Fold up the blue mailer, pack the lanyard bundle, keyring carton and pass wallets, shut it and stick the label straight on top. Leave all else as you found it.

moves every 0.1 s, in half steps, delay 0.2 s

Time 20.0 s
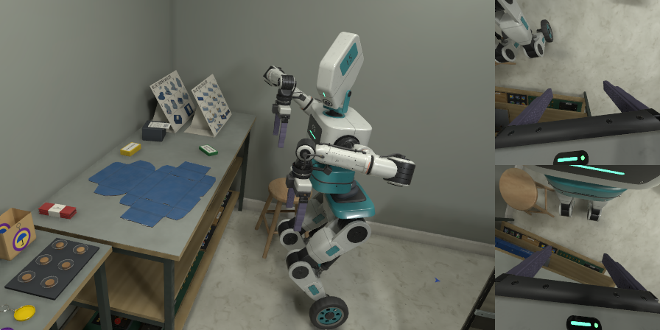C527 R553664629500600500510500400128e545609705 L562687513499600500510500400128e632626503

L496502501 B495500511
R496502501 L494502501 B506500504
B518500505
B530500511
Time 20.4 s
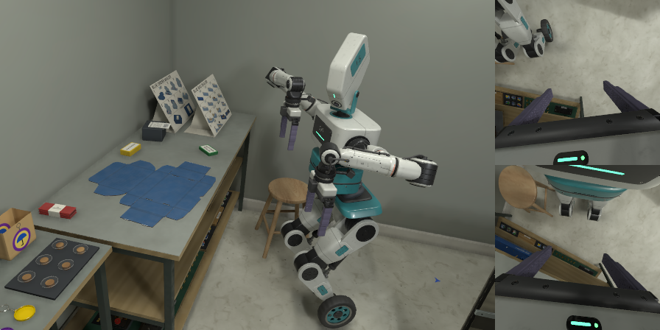C527 R559664625500600500516500401128e546609698 L575687510499600500516500401128e649627504

B541501517
B549501521
B556501524
L502500500 B561501526
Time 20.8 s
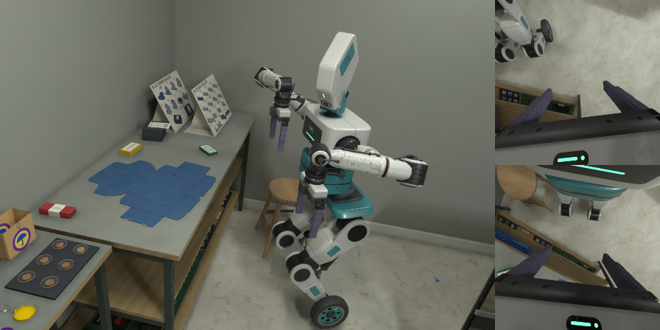C527 R545664620500600500520500402128e533609694 L566687505500600500520500402128e642627503

B563502526
B563502526
B561502525
L500500500 B556501523
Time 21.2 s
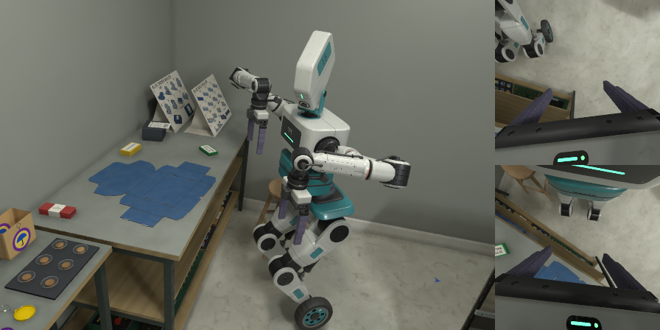C527 R520664608500600500528500404128e503609681 L550687495500600500528500404128e627627499

B548501520
B539501517
R502498501 B528500512
L500500500 B517500507
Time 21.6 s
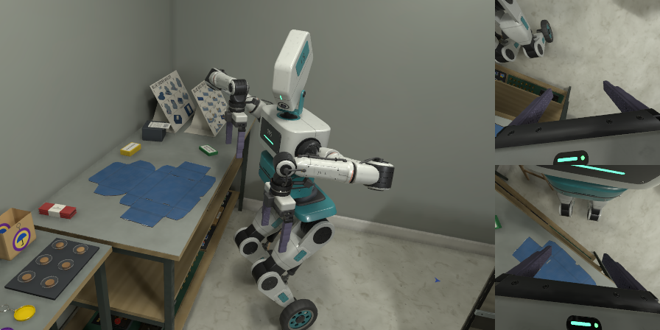C527 R499664595500600500534500406128e476609666 L537687485500600500534500406128e612627494

L500498502
hold
hold
hold
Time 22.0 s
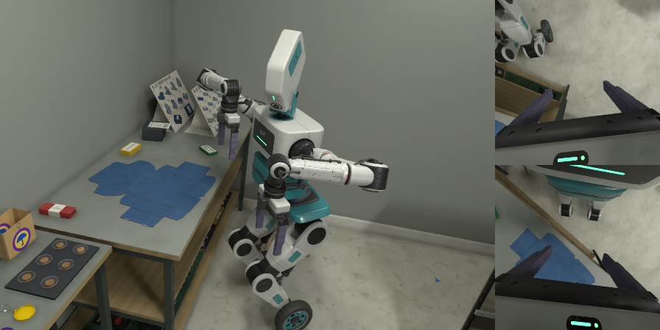C527 R494664592500600500536500407128e467609661 L533687482500600500536500407128e607627492

hold
hold
L498500500500502502500
L492502500499504504500
L483506498499508506500
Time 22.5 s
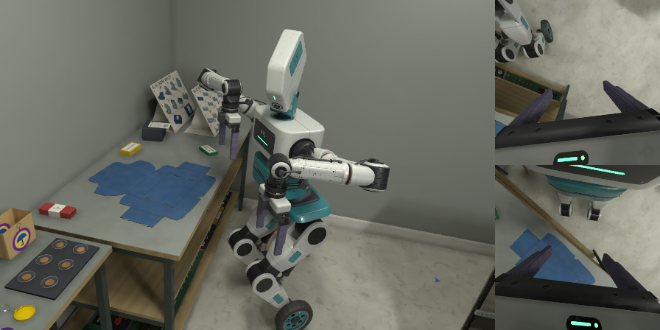C527 R495664592500600500536500407128e467609661 L534687482500600500536500407128e608627492

L475508498500514508500
L468510497499518513500e500506498
L462510497496522517500e502506500
L454508499495528520500e501510498
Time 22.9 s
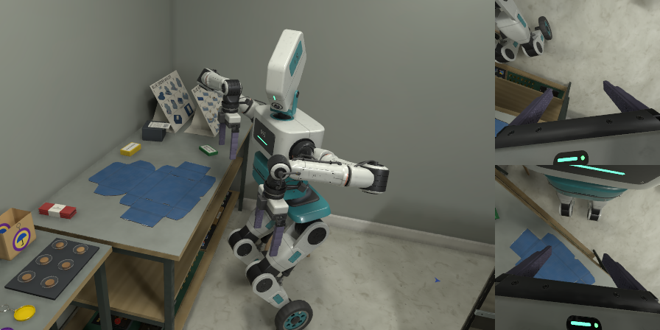C527 R494664592500600500536500407128e467609661 L529688482494600500528501404128e607629491

L444510499493532522500e501514496
L436510499492534527500
L430504501491538529500
L425500504487542532500
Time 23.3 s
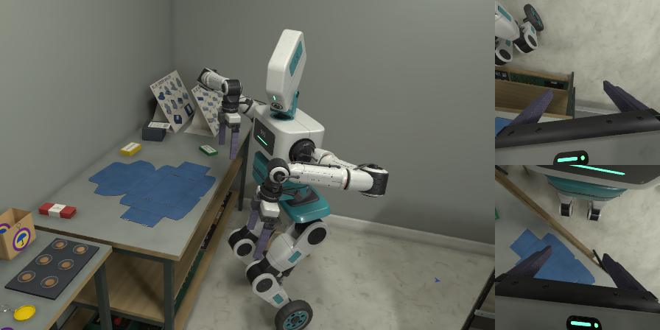C527 R494664592500600500536500407128e467609661 L518691481479598498506500400128e607632490

L418496508482546535500
L412490511478548536500
L409484514473550540500
L407476517469552543500
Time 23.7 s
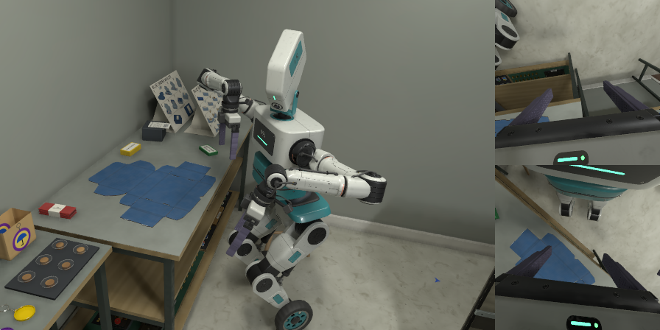C527 R494664592500600500536500407128e467609661 L503691482458591499478489403128e606636488

L406468521464552546500
L407462523456550548500
L409460524450550549500
L415456525444548551500
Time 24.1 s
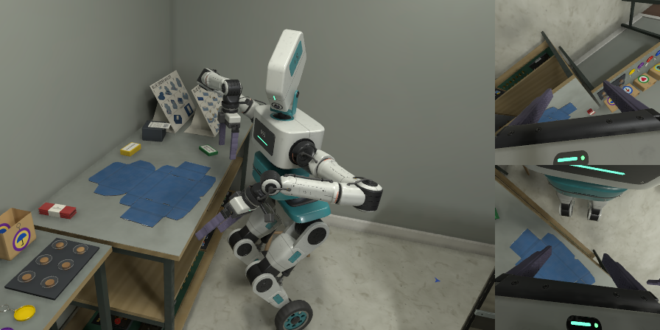C527 R494664592500600500536500407128e467609661 L481685487429570502450451428128e603643486

L425460522439542552500
L435466522432538552500
L444474524428536551500
Re500500500 L450482531424534552500e473530492
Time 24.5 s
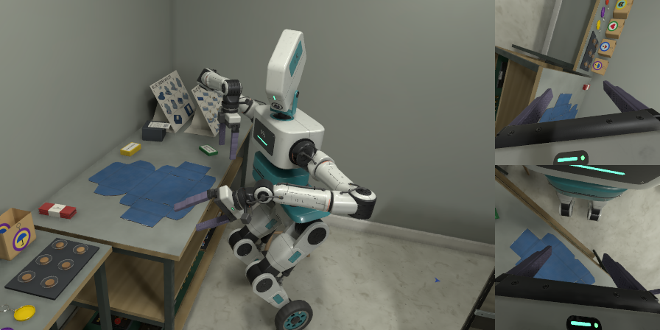C527 R494664592500600500536500407128e467609661 L465677491411545505456416469128e600648485

L454484548424532552500e465530490
L448474574419536555500e446536491
L443466603428538551500
L441444621436536549500
